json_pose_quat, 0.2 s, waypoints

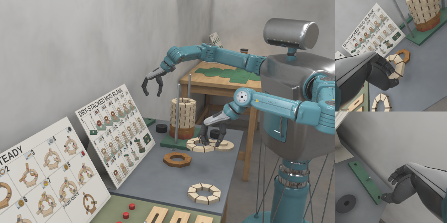R 656 -300 172, 0 0 -100, 91 -42 0, 41, tips 15 19 125, 21 75 125, 4 75 125. L 541 224 121, 0 0 -100, -86 52 0, 18, tips 15 -29 124, 20 -62 125, 4 -62 125. Base. Camera 1035 1387 652, -25 -92 -31, -97 25 4
{"right": {"position": [0.656, -0.300, 0.172], "rotation": [0.001, -0.843, -0.537, -0.001], "gripper": 0.041, "thumb": [0.015, 0.019, 0.125], "index": [0.021, 0.075, 0.125], "middle": [0.004, 0.075, 0.125]}, "left": {"position": [0.541, 0.224, 0.121], "rotation": [0.001, -0.492, 0.871, -0.001], "gripper": 0.018, "thumb": [0.015, -0.029, 0.124], "index": [0.020, -0.062, 0.125], "middle": [0.004, -0.062, 0.125]}, "base": [0.000, 0.000, 0.000]}

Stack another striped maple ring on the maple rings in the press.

{"right": {"position": [0.656, -0.300, 0.173]}, "left": {"position": [0.525, 0.179, 0.147], "rotation": [0.001, -0.457, 0.889, -0.001], "gripper": 0.003, "thumb": [0.017, -0.049, 0.117], "index": [0.020, -0.049, 0.120], "middle": [0.005, -0.055, 0.122]}}
